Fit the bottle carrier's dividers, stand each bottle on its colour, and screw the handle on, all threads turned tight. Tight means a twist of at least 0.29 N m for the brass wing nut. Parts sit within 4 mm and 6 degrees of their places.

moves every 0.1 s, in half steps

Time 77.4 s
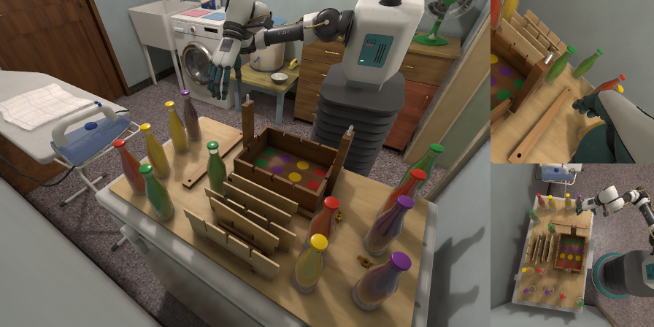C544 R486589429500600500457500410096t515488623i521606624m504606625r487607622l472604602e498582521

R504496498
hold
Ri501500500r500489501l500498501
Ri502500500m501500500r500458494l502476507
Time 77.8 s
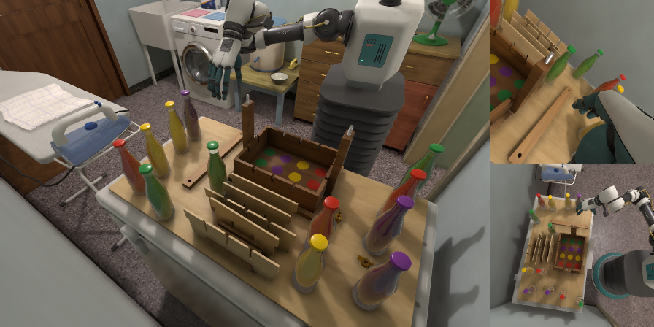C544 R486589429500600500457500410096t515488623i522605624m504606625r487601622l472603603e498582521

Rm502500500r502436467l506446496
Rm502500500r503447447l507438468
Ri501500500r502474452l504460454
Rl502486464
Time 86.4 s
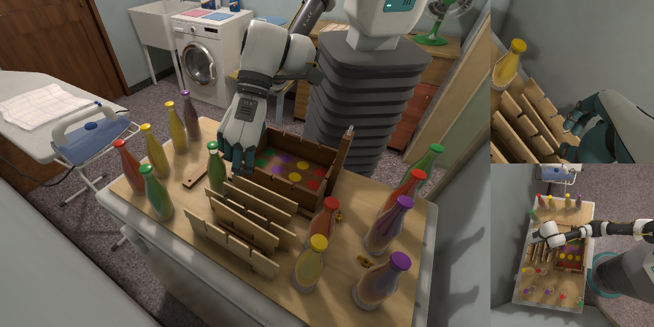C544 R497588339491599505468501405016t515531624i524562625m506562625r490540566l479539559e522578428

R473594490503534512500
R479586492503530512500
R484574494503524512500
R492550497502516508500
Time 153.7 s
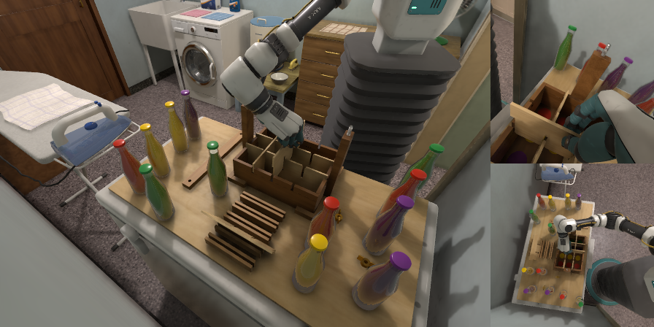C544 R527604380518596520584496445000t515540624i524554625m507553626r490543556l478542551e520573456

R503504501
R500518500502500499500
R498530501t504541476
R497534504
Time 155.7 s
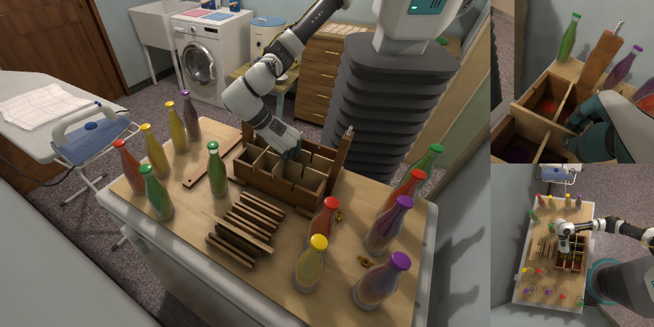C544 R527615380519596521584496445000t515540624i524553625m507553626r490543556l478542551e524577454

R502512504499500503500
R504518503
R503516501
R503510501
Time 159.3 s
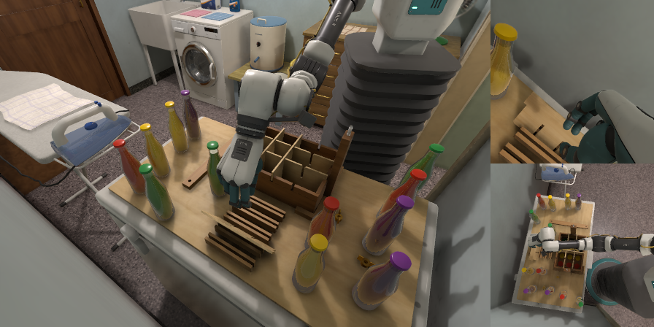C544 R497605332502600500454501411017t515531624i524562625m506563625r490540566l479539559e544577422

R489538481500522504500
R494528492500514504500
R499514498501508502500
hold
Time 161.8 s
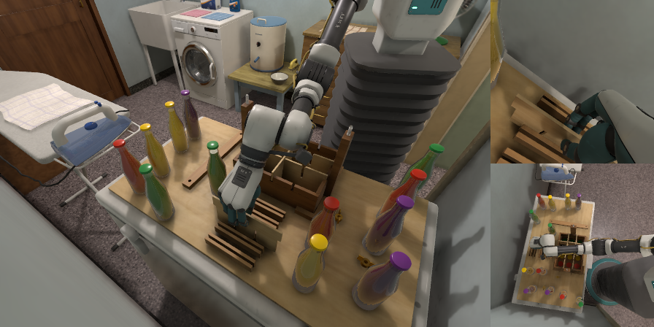C544 R496621330500600500445500416005t515536624i524557625m507556625r490540566l479539559e549579420

Rt500503500i500495500m500495500
Rt500499500i500495500m499500500
Rt501515495i498494497m499494496r500500499
Rt504531485i497487493m499487491r500500497l500500497
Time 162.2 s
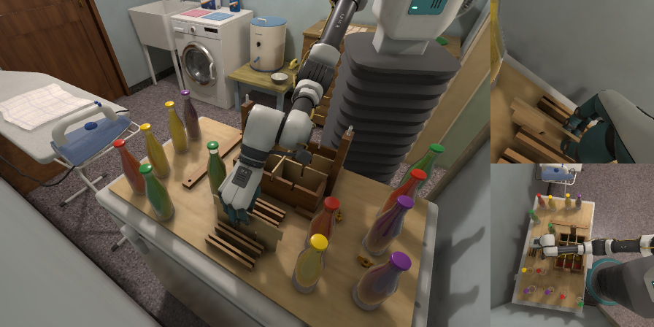C544 R496621330500600500445500416002t515536624i524553626m506553625r490540566l479539559e549579420

Rt506542475i495482489m499481488l501500497
Rt506539477r500500497
Rt505539477i494481490m495481489r500500497l501501498
Rl501501498
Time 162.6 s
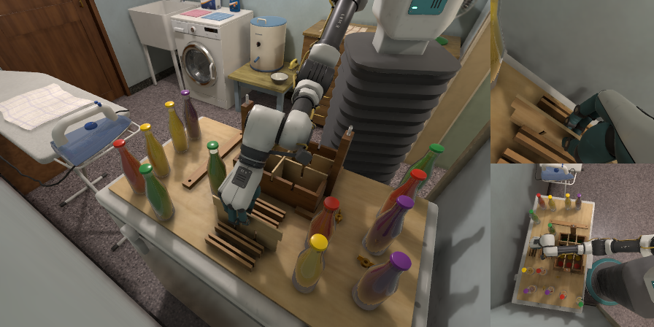C544 R496621330500600500445500416000t515539623i524553625m506553624r490540562l479539556e549579420

Rr500500497l500500498
Rr500500497l500500498
hold
Rr499501498l500501498
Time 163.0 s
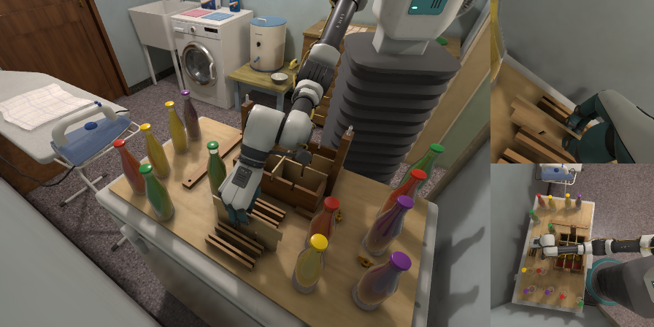C544 R496621330500600500445500416000t515539623i524553625m507553624r490540558l479540553e549579420

R502496504
R503494505
Rt506538477r500501499l500501499
R504496503
hold
Rr500501499
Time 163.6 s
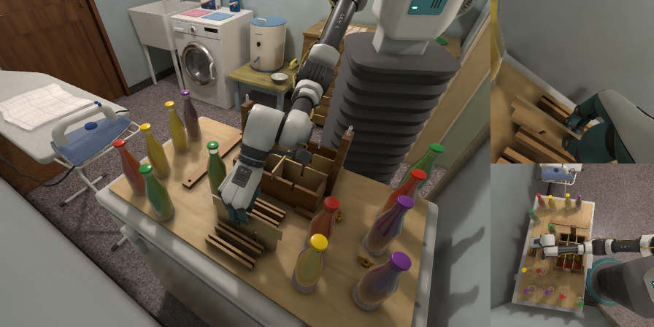C544 R496621330500600500445500416000t515539623i524553625m507553624r490541557l478542552e549579421

R504488503
R504476503
R504456503500498500500
R504434503500496500500
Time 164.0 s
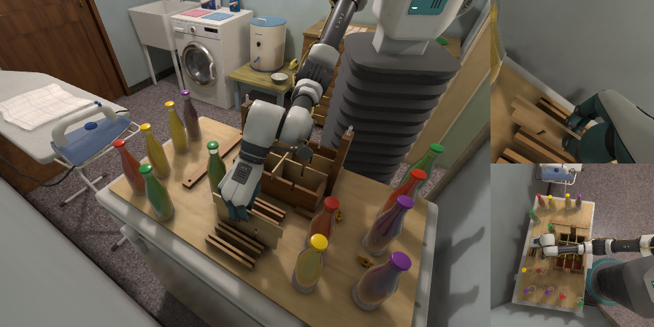C544 R496617331500600500446500416000t515539623i524553625m507553624r490542556l478542551e548579421

R508424507500488500500
R518424516500474500500
R527428525500464500500
R535430532499460503500
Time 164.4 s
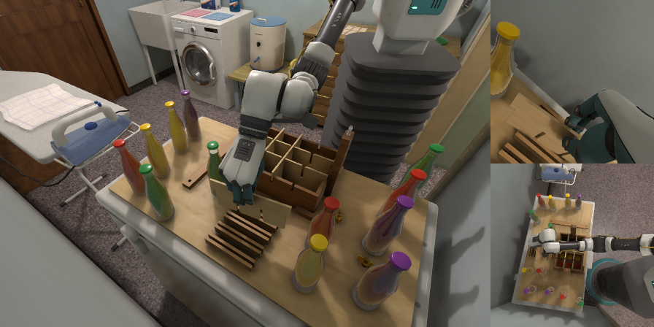C544 R499602333500600500459499409000t515540623i524553625m507553625r490542556l478542551e544578423

R541432536498460501500
R544438537500460500500
R545446539500460500500
R543456540499460498500
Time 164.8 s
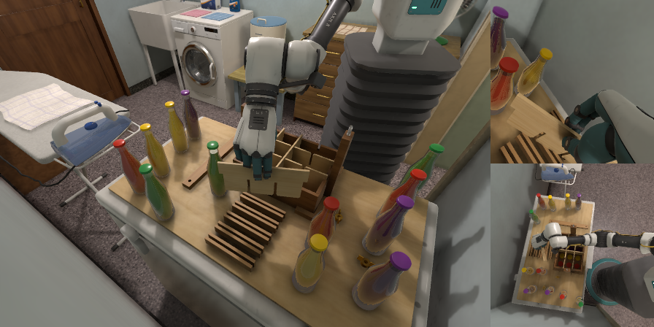C544 R506592339499600499483498401000t515540623i524553625m507553625r490542556l478542551e538579430

R543464540499460498500
R543468540499460498500m497480487r500501499
R546472540501460497500
R546474542501460497500
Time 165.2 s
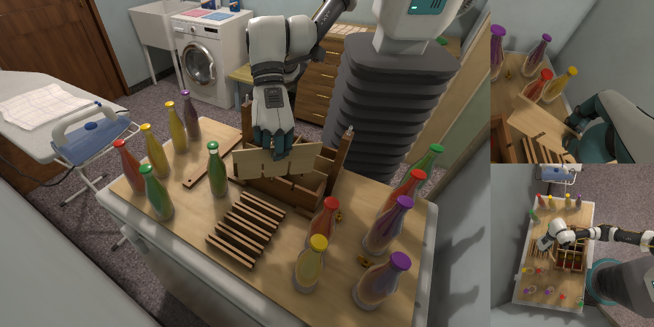C544 R515584348500600498515498401000t515540623i524553625m507553625r490543556l478542551e531577438

R546478540499460498500
R544482541500460500500
R544486541502460499500
R546490540501462497500
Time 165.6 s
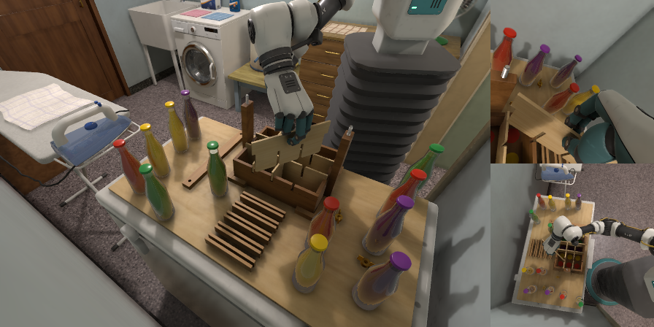C544 R524581357500600498541498409000t515540623i524553625m507553625r490543556l478542551e525575445

R546496542501460497500
R544504541502460499500
R545514543502460499500
R544524541502462499500
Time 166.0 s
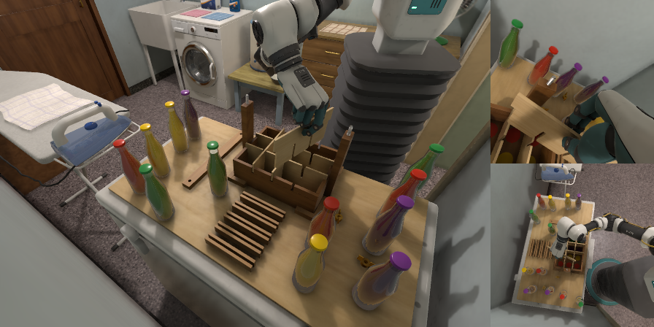C544 R533582365501600499565499424000t515540623i524553625m507553625r490543556l478542551e521573451

R542530538500464500500
R536536534501466502500
R526536523501472502500
R515532513500482500500
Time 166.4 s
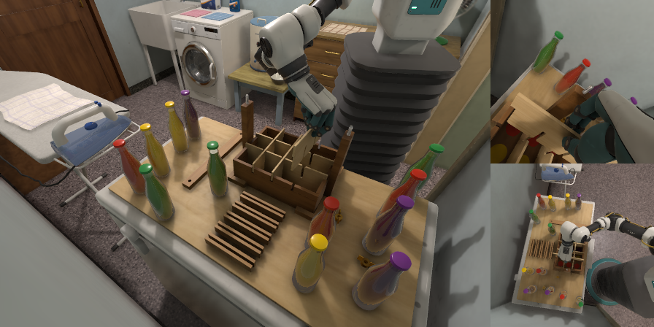C544 R540590372500600499581500442000t515540623i524553625m507553625r490543556l478542551e522575455

R506520504502492499500
R503508501502496499500
hold
hold
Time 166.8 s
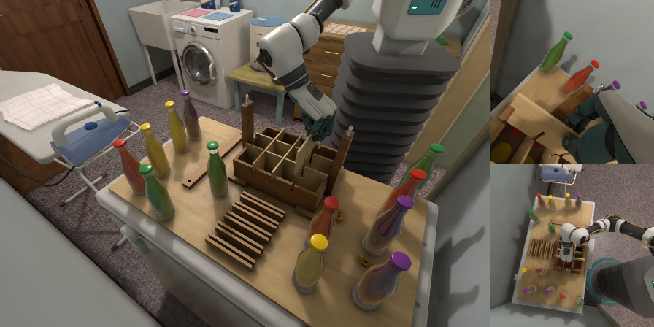C544 R540593373501600500584500446000t515540623i524553625m507553625r490543556l478542551e523577455

hold
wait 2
R503496496
hold
Rt507538478i495480490
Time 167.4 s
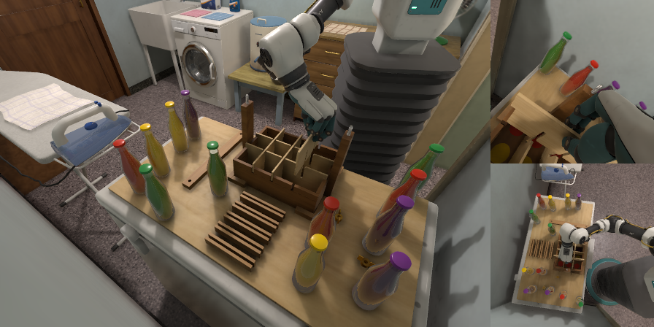C544 R540593372501600500584500446000t515540623i524553625m507553625r490543556l478542551e524577455

hold
hold
R501506502495500498500
R501512502492500497500i496478489
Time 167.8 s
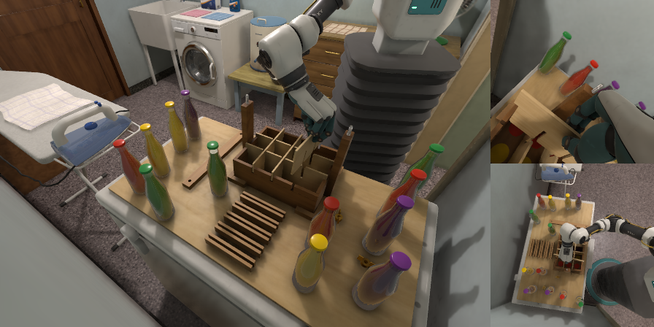C544 R540594372501600498584498446000t516540623i523554625m506553624r490543556l478542551e523577456

hold
R503500501497500499500
R504496500
hold
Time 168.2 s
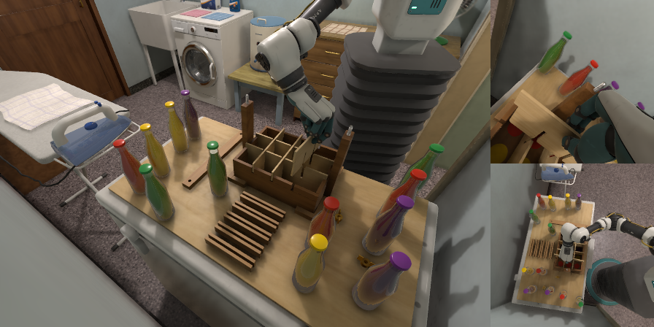C544 R540595372502600496584496446000t516540623i523554625m506553624r490543556l478542551e522576458

hold
hold
R503498501
Rt506536479m498480488
R503498501
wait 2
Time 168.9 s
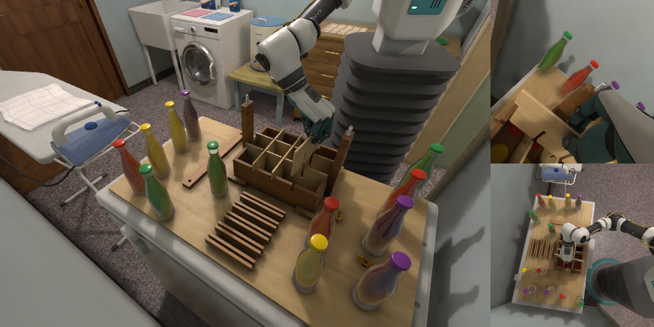C544 R540595372502600496584496446000t516540623i523554625m506553625r490543556l478542551e522576459

R504508498501496497500
R504518498504494494500
R504522498502496495500
R502522499
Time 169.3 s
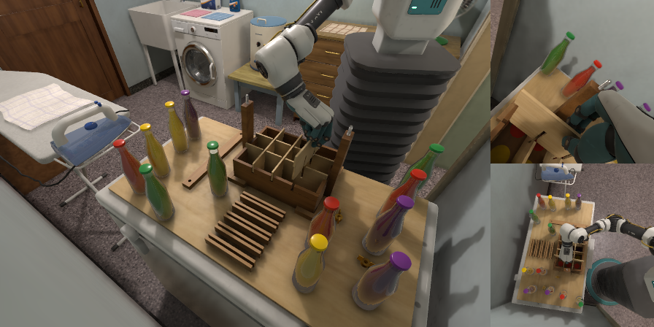C544 R541598372505600498585494448000t516540623i523554625m506553625r490543556l478542551e524578457

R503516501
hold
hold
hold
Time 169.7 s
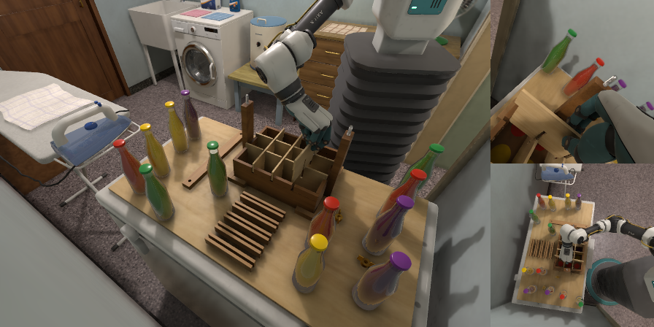C544 R541601372505600497585494448000t516540623i523554625m506552625r490543556l478542551e525579458

R503504501
R501514502
R501520502
R503520501t505536479
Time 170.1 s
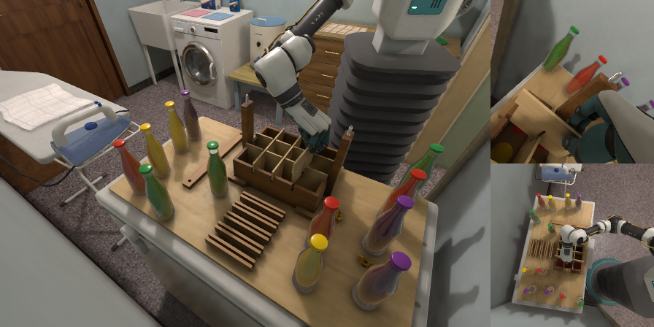C544 R540604372505600497585494448000t516540623i523554625m506552625r490543556l478542551e526580459

R503512501
R503504501
hold
hold
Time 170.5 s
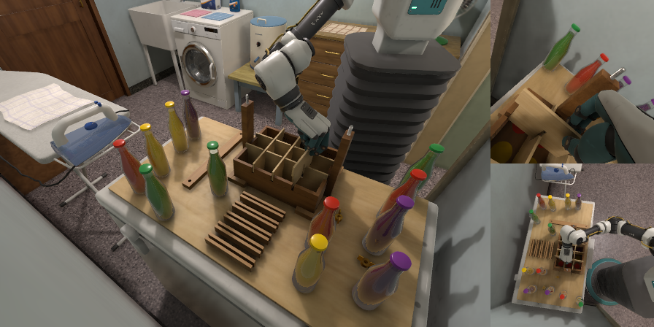C544 R540605372505600497585494448000t515540623i523554625m506553625r490543556l478542551e526580459

R506492504495500504500
R506486504494500505500
R504488505493500503500
R503494501
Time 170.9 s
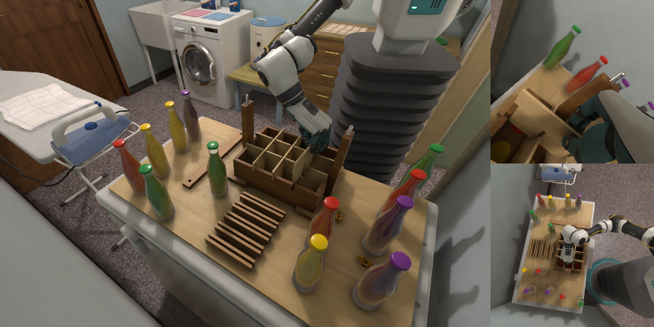C544 R541604373503600493585494448000t515540623i523554625m506553625r490543556l478542551e525579461

R502502499
R502506499
R502506499
hold
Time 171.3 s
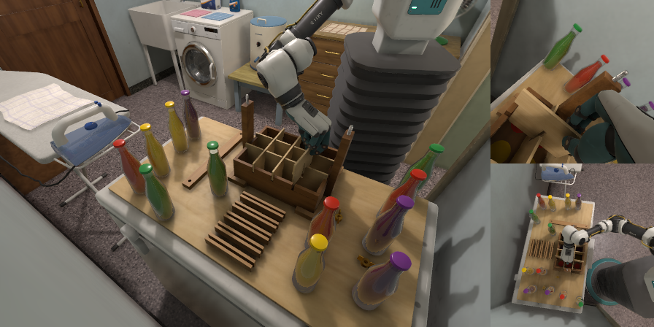C544 R541605373503600493585494448000t515540623i523554625m506553625r490543556l478542551e526580461

hold
hold
R503512501502500499500t504536479
R501526502
R499536503
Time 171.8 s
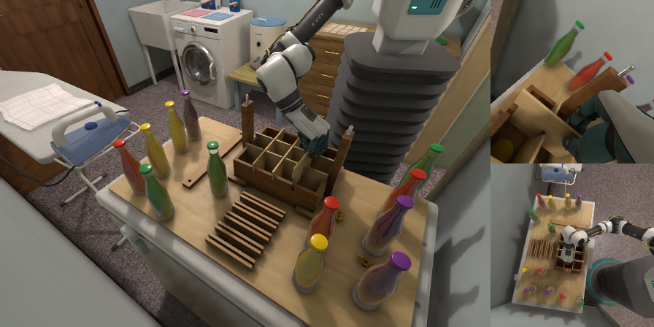C544 R541609373504600494585494448000t515540623i523554625m506553625r490543556l478542551e527581461

R497534504
R496528502
R500518500
R504510498
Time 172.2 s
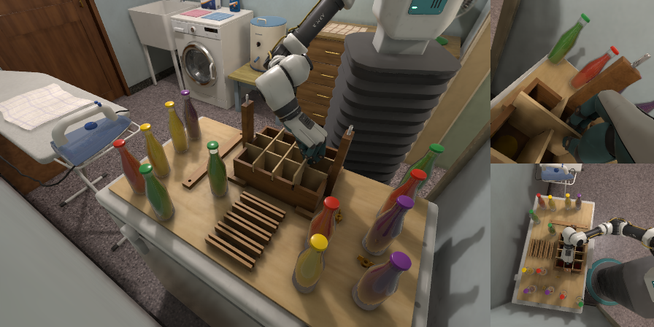C544 R540614373504600494585493448000t515540623i523553625m506553625r490543556l478542551e529583462

R505502497
R509504496
R512504492
hold
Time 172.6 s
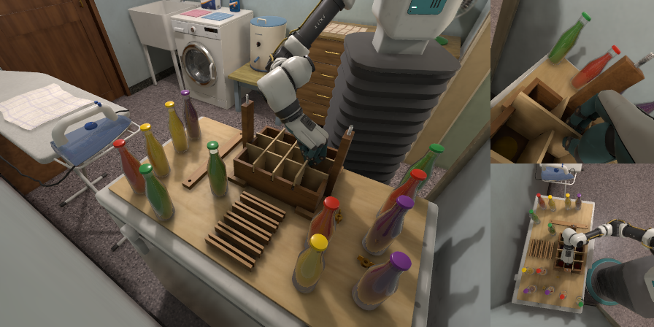C544 R541615372504600494585494448000t515540623i523553625m506553625r490543556l478542551e531585461

R507500497
R503502501
R499504503
hold
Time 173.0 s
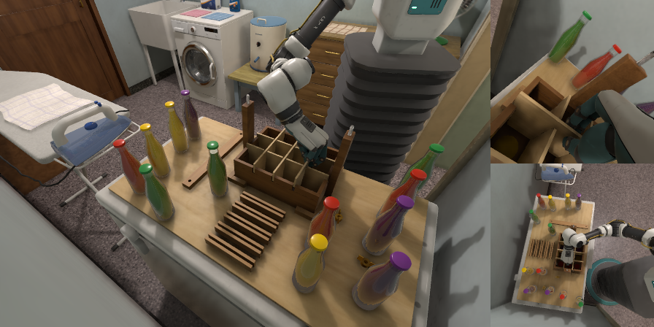C544 R541616372504600494585494448000t515540623i523553625m506553625r490543556l478542551e531585461

R498500501
hold
hold
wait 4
R501496502t505535480m498479487
